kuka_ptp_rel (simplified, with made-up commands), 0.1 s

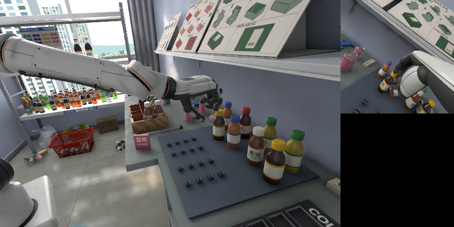R joints 34 12 97 67 27 -90, 726 -311 984, 49 -9 -87, 85 -15 50, 41, tips 21 35 176, 34 98 178, 9 97 178, -14 57 94, -31 56 84. Torso joints 305. Base. Camera 291 -667 1219, 55 74 -39, 78 -63 -8

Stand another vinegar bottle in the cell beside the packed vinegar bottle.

PTP_REL {A1 -0.46, A2 1.61, A3 -1.98, A4 -0.95, A5 -0.36, A6 1.38}
GRIP(41.2)
